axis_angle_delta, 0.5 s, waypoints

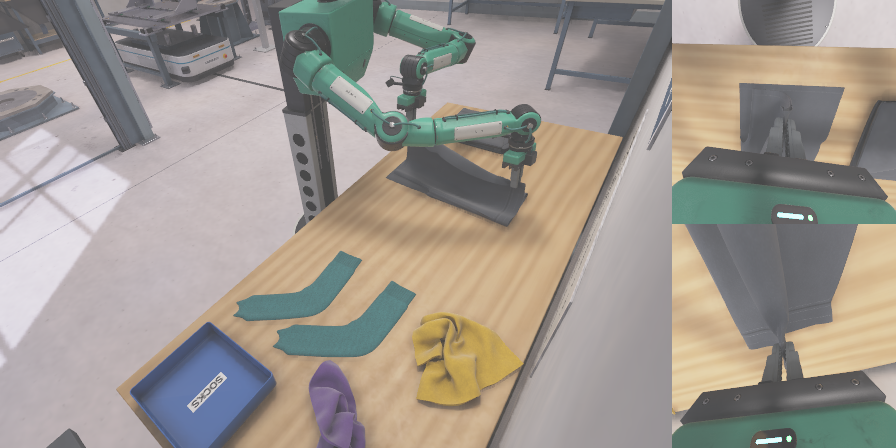R 789 -181 909, 11 -6 -99, 31 95 -2, 7. L 385 -44 978, 0 -3 -100, 31 95 -3, 5. Base. Camera 822 -1256 1646, -42 61 -67, 87 49 -10

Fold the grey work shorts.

right position: -0.2 0.8 -2.0; rotation: -0.85 -0.18 0.49 9.2; gripper: 0.7
left position: -0.4 0.6 -4.9; rotation: -0.88 0.22 0.42 10.1; gripper: 0.4
base: 0.0 0.0 0.0
